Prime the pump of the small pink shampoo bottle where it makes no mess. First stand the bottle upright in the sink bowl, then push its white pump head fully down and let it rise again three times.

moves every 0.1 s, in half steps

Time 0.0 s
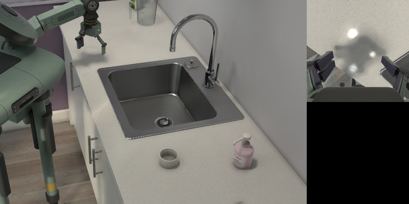C536 R434767727500600500590500456120e362732680

hold
R504500493
R513498482501502498500
R528494463503504495500
R543490440506506494500
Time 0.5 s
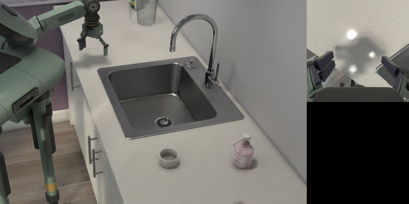C536 R439766722503600502589498454120e361732680

R554488423506510494500
R560486417505510492500
R564488413505510492500
R565486411505510492500
R564486410505510492500
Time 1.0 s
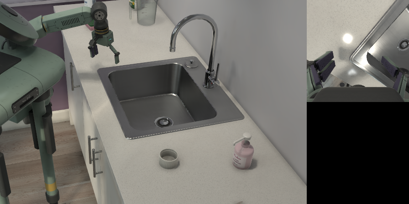C536 R456763698510599508584496446120e364728680

R564486410505510492500
R564488413505512492500
R564488413506512490500e547502515
R564486410506510490500e554502515
R564486410506510490500e560494510
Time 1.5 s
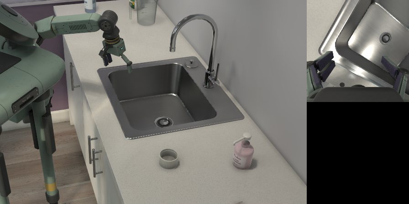C536 R473759674519597513578494437120e375726682

R564486410505512492500e572502513
R562488414505512492500e577498509
R564488413506510490500e586500507
R565486411508510491500e592500501
R564486413506512490500e590496493
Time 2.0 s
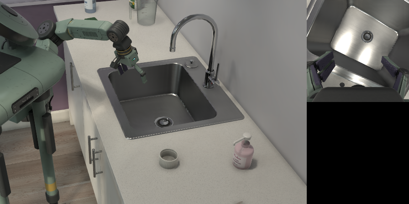C536 R491756650527595517570493429120e397725684

R565486411506512490500e597500488
R562486414506510490500e593494480
R563488412506510490500e589484468
R563486412508512491500e595494465
R564486410508512491500e595494458
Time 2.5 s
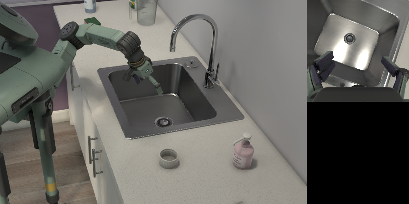C536 R508752626537591521562493422120e423722677

R564488413505512492500e585490452
R564486410506512490500e591502449
R564486410506510490500e586502443
R564488413506510490500e574494438
R563484412506512490500e578506433
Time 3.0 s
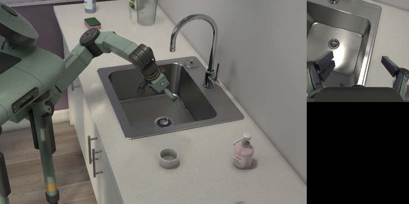C536 R526748602546586522553493416120e447721661

R564484410506512490500e574508428
R564488413506510490500e560496424
R564486413507510488500e547488421
R563484412507512488500e554506418
R567486410506512490500e556520415
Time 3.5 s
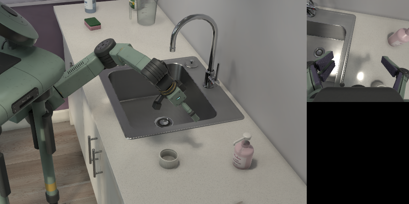C536 R543744577555580523544495410120e464721640

R565488411506512490500e545508410
R562486414506510490500e530500410
R564484410506512490500e528500404
R565486411506512490500e521502402
R565484416506510490500e521516400
